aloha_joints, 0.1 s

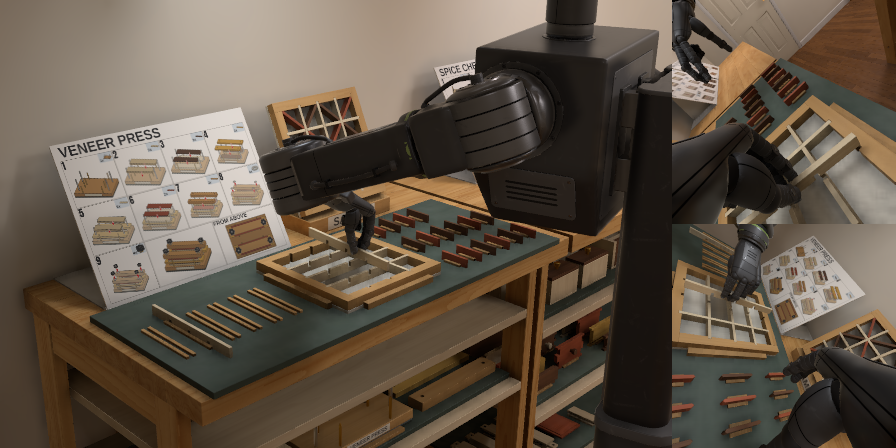R joints -38 62 38 118 83 -63 -24, 379 -414 163, 0 0 -100, 87 50 0, 81, tips 13 -11 103, 20 89 104, 5 90 105, -9 33 56, -18 32 50. L joints 68 1 -91 66 98 -55 -50, 452 -151 74, -1 3 -100, 28 96 3, 2, tips 12 -31 105, 18 -46 105, 4 -46 104, -8 -34 56, -18 -33 50. Torso joints 831. Base. Camera -320 1216 705, 48 -80 -35, -86 -51 0
[1.187, 0.020, -1.593, 1.157, 1.703, -0.953, -0.873, 0.03, 0.012, -0.031, 0.105, 0.018, -0.046, 0.105, 0.004, -0.046, 0.104, -0.008, -0.034, 0.056, -0.018, -0.033, 0.050, -0.669, 1.075, 0.670, 2.062, 1.447, -1.091, -0.412, 1.00, 0.013, -0.011, 0.103, 0.020, 0.089, 0.104, 0.005, 0.090, 0.105, -0.009, 0.033, 0.056, -0.018, 0.032, 0.050, 0.831, 0.000, 0.000, 0.000]

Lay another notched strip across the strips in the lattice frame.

[1.176, 0.012, -1.595, 1.144, 1.696, -0.943, -0.881, 0.00, 0.012, -0.038, 0.103, 0.018, -0.042, 0.104, 0.003, -0.043, 0.103, -0.008, -0.034, 0.055, -0.018, -0.033, 0.050, -0.669, 1.075, 0.669, 2.062, 1.447, -1.091, -0.412, 1.00, 0.013, -0.010, 0.103, 0.019, 0.089, 0.104, 0.005, 0.090, 0.105, -0.009, 0.034, 0.056, -0.017, 0.032, 0.050, 0.831, 0.000, 0.000, 0.000]
